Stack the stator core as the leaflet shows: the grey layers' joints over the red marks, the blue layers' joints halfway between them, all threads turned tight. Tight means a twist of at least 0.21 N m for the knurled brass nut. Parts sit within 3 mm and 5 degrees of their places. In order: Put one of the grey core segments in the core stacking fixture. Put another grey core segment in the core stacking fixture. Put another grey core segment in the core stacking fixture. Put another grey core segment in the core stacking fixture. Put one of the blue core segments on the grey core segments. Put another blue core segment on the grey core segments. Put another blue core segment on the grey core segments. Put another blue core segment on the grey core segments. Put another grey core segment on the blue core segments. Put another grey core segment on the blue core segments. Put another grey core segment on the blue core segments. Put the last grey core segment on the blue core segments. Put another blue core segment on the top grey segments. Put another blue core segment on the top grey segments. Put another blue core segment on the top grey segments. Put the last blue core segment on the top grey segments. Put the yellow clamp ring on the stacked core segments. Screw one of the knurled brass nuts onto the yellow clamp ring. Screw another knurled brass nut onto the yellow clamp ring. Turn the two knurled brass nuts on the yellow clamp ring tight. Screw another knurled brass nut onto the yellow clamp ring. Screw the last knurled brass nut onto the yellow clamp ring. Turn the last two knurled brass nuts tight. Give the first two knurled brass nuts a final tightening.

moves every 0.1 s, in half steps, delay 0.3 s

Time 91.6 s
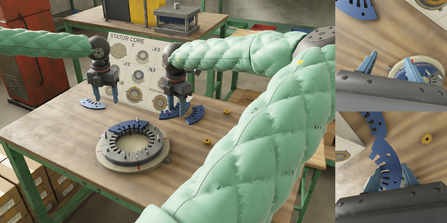C534 R498642462500600501563501423050e565547359 L430643490500600499599499484066e315561443

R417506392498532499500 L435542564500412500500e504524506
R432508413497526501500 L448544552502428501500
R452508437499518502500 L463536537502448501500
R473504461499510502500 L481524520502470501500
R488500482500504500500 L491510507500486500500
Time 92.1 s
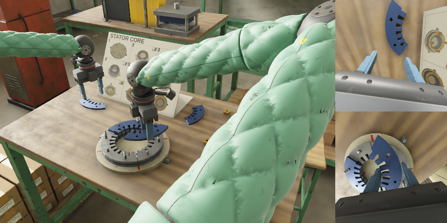C534 R476643434501600501538501407050e562536357 L413649509500600499579500562066e309565441

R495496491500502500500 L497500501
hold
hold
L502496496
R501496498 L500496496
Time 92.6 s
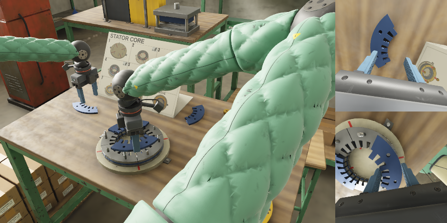C534 R466646422500600500526500404050e560534358 L406657516500600499553500585066e308568441

R501502498 L494498489
R501510498500502500500 L482500480502502501500
R499522497 L468500463502504501500e475502487
R499532497 L456500454502506501500
R502536496 L463500459
